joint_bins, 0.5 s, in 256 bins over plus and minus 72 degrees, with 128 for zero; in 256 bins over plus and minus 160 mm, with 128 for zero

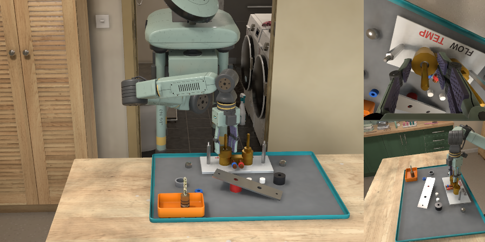R joints 47 107 -69 112 -65 102 -131, 624 93 81, 0 0 -100, -37 93 0, 47. Torso joints 580. Base. Camera 2307 -104 879, -92 2 -38, 3 100 0

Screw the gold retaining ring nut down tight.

132 138 122 128 135 118 201 81 128 128 128 128
